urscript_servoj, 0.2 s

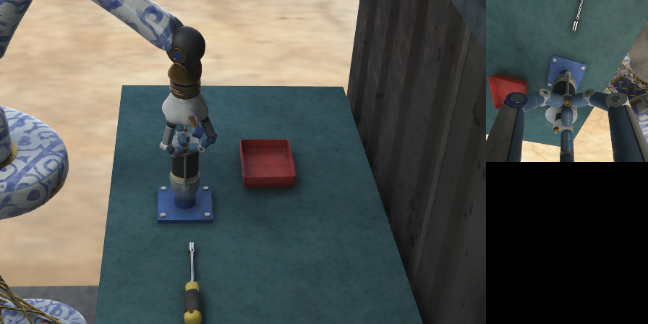R joints -16 24 -10 97 11 62 171, 510 94 179, -4 10 -99, -98 -19 3, 13, tips 0 -15 132, 12 7 133, -12 7 132. Torso joints 524. Base. Camera 1089 -1169 1113, -28 77 -57, 93 36 4
servoj([-0.2827, 0.4135, -0.1721, 1.6846, 0.1965, 1.0890, 2.9839])
rq_move(232)
set_thumb([0.000, -0.015, 0.132])
set_index([0.012, 0.007, 0.133])
set_middle([-0.012, 0.007, 0.132])
set_torso([0.524])
set_base([0.000, 0.000, 0.0000])

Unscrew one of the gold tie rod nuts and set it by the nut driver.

servoj([-0.2832, 0.4143, -0.1718, 1.6846, 0.1952, 1.0883, 2.9815])
rq_move(242)
set_thumb([0.000, -0.011, 0.132])
set_index([0.009, 0.005, 0.132])
set_middle([-0.009, 0.006, 0.132])
